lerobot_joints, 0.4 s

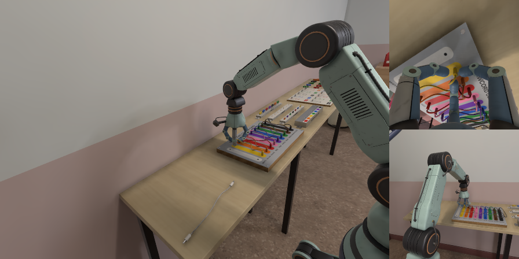R joints 10 19 92 3 57 49, 499 -88 40, -1 1 -100, 49 -87 -1, 21, tips 0 -19 133, 16 10 133, -16 9 133. Torso joints 87. Base. Camera 53 584 495, 66 -62 -42, -72 -69 -9
{"j1.pos": 10.5, "j2.pos": 18.7, "j3.pos": 91.8, "j4.pos": 3.0, "j5.pos": 57.3, "j6.pos": 48.7, "grip.pos": 15, "thumb_x.pos": 0.0, "thumb_y.pos": -18.9, "thumb_z.pos": 132.6, "index_x.pos": 16.2, "index_y.pos": 9.5, "index_z.pos": 132.8, "middle_x.pos": -16.0, "middle_y.pos": 9.2, "middle_z.pos": 132.7, "t1.pos": 86.9, "forward.pos": 0.0, "left.pos": 0.0, "turn_left.pos": 0.0}

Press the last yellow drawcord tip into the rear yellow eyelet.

{"j1.pos": 10.4, "j2.pos": 18.8, "j3.pos": 91.6, "j4.pos": 3.0, "j5.pos": 57.4, "j6.pos": 48.5, "grip.pos": 8, "thumb_x.pos": 0.0, "thumb_y.pos": -13.9, "thumb_z.pos": 132.6, "index_x.pos": 11.2, "index_y.pos": 6.5, "index_z.pos": 132.9, "middle_x.pos": -12.0, "middle_y.pos": 6.2, "middle_z.pos": 132.7, "t1.pos": 86.9, "forward.pos": 0.0, "left.pos": 0.1, "turn_left.pos": 0.0}
